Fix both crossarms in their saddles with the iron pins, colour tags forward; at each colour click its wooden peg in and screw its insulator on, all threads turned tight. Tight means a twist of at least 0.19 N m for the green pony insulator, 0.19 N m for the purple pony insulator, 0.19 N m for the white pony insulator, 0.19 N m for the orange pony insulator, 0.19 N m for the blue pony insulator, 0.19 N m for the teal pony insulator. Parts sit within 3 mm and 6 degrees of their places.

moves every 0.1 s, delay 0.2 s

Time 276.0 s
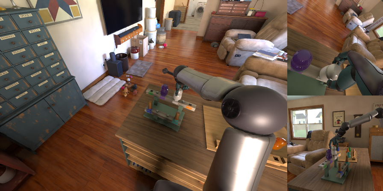C543 R562626392499600500554501584049t516515625i524579626m506579626r490540564l479538557e555544285

R501497500502437500500l500500501
R502495500503436501500
R502494500503436501500t500505500i500494500m500494500
R503495499503440502500
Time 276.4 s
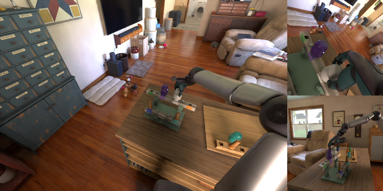C543 R561627392500600499487501599049t515515625i524579626m506579626r490540566l479538559e577548281

R503496499502449502500t499500500i500494500m501494500
R502497499501466502500t499509498i499496499m500495498l500501500
R502498499501482501500t500527493i498488497m500487495r500500498l500501498
R501498499t502543485i497481495m499481492r500500497l501500497
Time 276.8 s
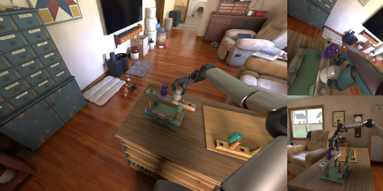C543 R561626392499600501430499571044t516516625i524574626m506575626r490540566l479538559e598565286

Rt503544484i498479494m500479492l501500497
Ri498478494m500478492r500500497l501501497
Rt502539486i498480494m500479492r500500497l500500498
R500497499500509500500t501535489i497483496m500481494l500500498
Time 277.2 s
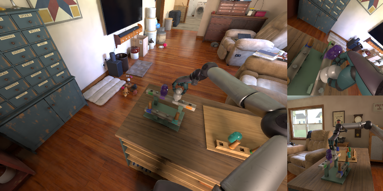C543 R561626392499600501423498564039t517519624i524573625m506575625r490540563l479539556e600570289

R500498499500524500500t500530491i497486497m500484495r500500497l500500498
R500498499500541500500t500524494i498489498m500487496l500501498
R500499498500554500500t501515497i498493499m500490497r500501497l500501498
R500500498500561501500t501513498i498494499m500491498l500501498e437443480
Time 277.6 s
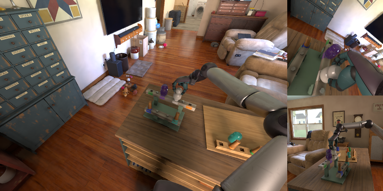C543 R561626392499600501433499574040t515519624i525573625m506575626r490540560l479540553e599567287

R501500498500562501500
R502499498500562501500t502518497i499491498m500489497r499501499l500501499
R502499498500562500500t503525494i499488497m500485495
R502499498500562500500t504529492i498485497m500483495r499501499
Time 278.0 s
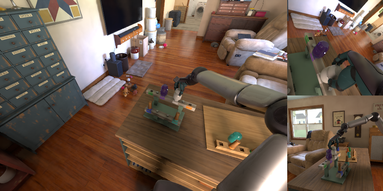C543 R561626392499600501493499600041t514518624i524573626m506576626r491541557l479541551e581550281

R502499498500564500500t504529492r500502499e440501519
R503499498499568500500
R502499498499572499500
R502499498498574499500t501526493i498487497m499485495
